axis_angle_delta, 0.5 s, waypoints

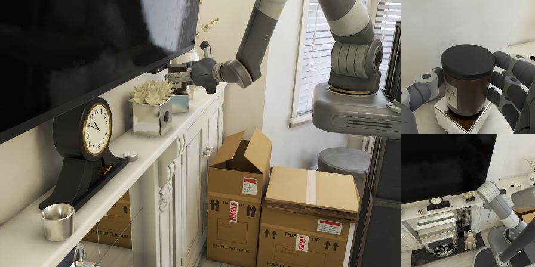R 614 -40 1214, 87 -44 -21, -45 -89 0, 59, tips 0 -43 176, 30 40 178, 0 40 178, -30 39 178. Camera 195 1231 1504, 24 -90 -35, -96 -27 2

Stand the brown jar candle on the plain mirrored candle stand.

position: 0.2 -0.1 -0.9; gripper: 4.5; thumb: 0.0 2.5 -0.6; index: 0.0 -1.4 -0.3; middle: 0.0 -1.3 -0.3; ring: 0.0 -1.3 -0.3
